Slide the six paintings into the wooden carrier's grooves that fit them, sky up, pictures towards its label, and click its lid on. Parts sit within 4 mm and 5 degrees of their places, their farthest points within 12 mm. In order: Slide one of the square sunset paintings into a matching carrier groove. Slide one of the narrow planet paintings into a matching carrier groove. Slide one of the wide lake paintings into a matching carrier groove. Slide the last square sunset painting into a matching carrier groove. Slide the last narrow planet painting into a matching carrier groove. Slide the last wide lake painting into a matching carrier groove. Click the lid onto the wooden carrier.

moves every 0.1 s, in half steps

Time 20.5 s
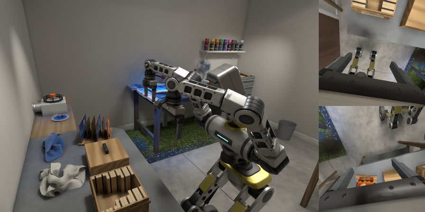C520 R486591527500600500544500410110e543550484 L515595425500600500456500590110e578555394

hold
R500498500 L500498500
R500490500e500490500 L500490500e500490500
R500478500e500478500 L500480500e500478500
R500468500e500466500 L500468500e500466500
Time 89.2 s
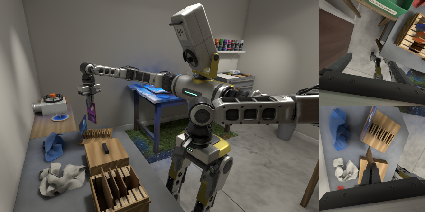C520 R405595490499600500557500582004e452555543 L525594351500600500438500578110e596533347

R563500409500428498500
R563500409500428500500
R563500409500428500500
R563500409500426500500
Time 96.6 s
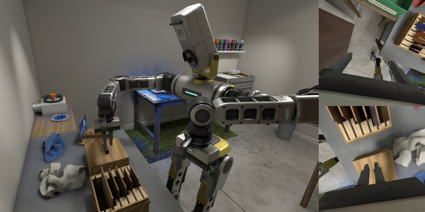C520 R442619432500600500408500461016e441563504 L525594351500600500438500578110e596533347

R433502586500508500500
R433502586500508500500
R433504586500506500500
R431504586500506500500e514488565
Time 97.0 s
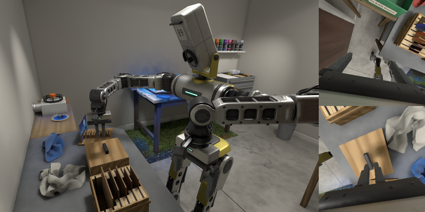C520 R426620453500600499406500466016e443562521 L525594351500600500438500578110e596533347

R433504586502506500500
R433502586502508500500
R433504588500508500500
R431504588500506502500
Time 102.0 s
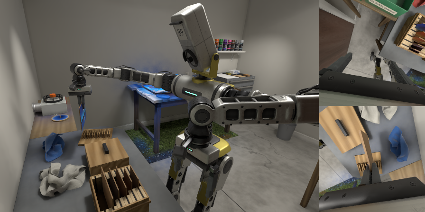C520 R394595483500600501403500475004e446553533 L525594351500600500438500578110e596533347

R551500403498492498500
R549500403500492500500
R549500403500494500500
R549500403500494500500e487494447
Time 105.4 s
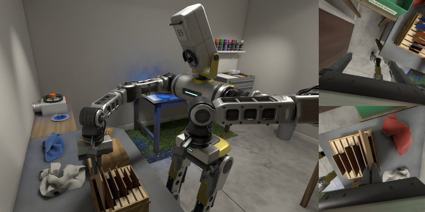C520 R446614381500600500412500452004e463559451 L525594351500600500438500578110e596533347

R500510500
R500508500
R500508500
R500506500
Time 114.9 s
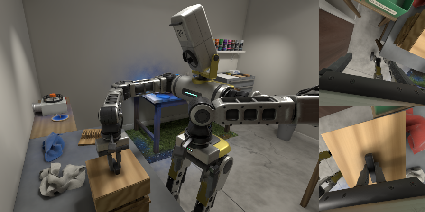C520 R460617390505600498412504452018e453561463 L525594351500600500438500578110e596533347

R502508498
R502510498
R502508500
R502506500
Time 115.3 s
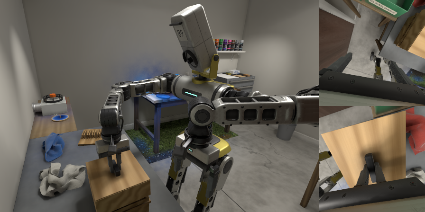C520 R460619389505600498412504452018e453562462 L525594351500600500438500578110e596533347

R506506498
R506506498502500500500
R504508498
R502508500502500502500
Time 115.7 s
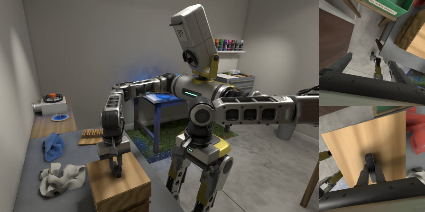C520 R461621389504600499412504452018e454563462 L525594351500600500438500578110e596533347

R502508500502500506500
R502506500502500506500
R502504498502500504500
R502502500
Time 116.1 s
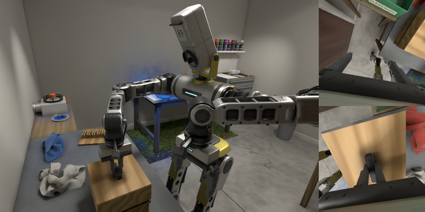C520 R462622389501600500412501453018e455563460 L525594351500600500438500578110e596533347

R500500500500500502500
hold
hold
R500506500
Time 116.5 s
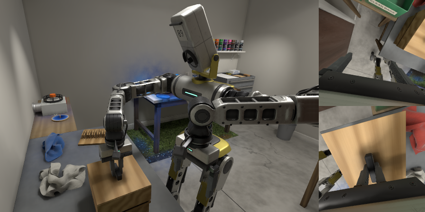C520 R462623389500600501412500453018e455563460 L525594351500600500438500578110e596533347

R500512500
R500518500
R500518500
R500526500500500500500
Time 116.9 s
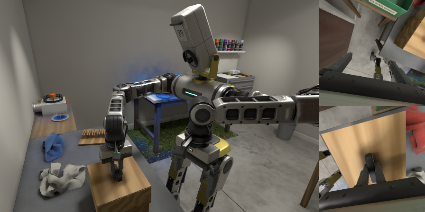C520 R462624389500600500412500453018e455564460 L525594351500600500438500578110e596533347

R500532502
R500530502
hold
R500530500
hold
R500528500
R500522500
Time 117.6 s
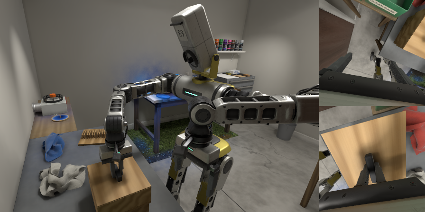C520 R462624389500600500412500453018e455564460 L525594352500600500438500578110e596533347

R500512500
R500504500
R500496500
R500494500
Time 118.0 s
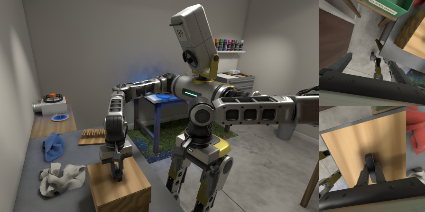C520 R462624389500600500412500453018e455564461 L525594351500600500438500578110e596533347

hold
hold
R500498500
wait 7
R500500500500500500522
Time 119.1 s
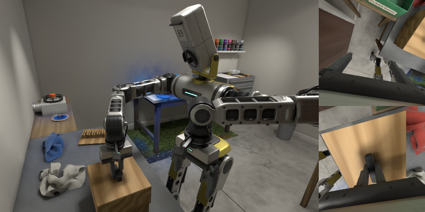C520 R462624389500600500412500453018e455564461 L525594351500600500438500578110e596533347

hold
hold
hold
R500498500
R500484500
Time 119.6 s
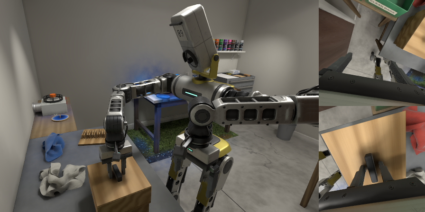C520 R462624389500600500412500453040e455564461 L525594351500600500438500578110e596533347

R500466500
R500440502
R499422510500500500517
R496418536
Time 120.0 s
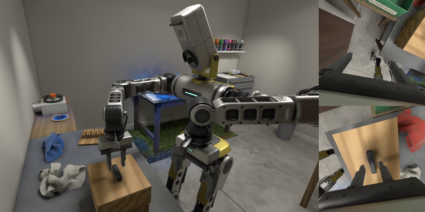C520 R461613390500600500412500453047e454558462 L525594351500600500438500578110e596533347

R491428562500500500527
R486446577
R488464577500500500506
R491478558
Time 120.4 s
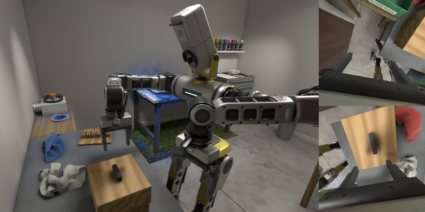C520 R459600404500600499412499453080e447553475 L525594351500600500438500578110e596533347

R494488536
R499496516
hold
R500500500
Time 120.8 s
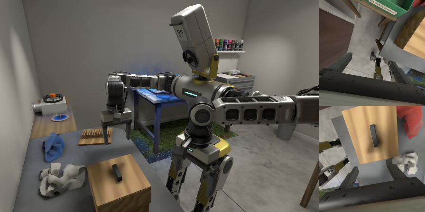C520 R459599409500600499412499453080e445552480 L525594351500600500438500578110e596533347

hold
hold
hold
hold
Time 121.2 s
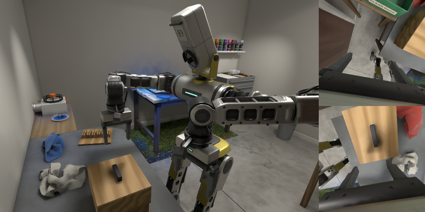C520 R459599409500600500412500453080e445552480 L525594351500600500438500578110e596533347

hold
hold
hold
hold
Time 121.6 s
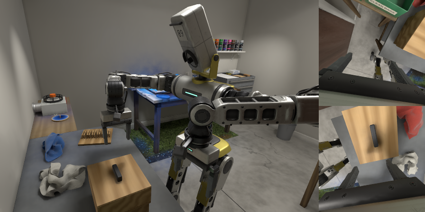C520 R459599409500600500412500453080e445552479 L525594351500600500438500578110e596533347

done
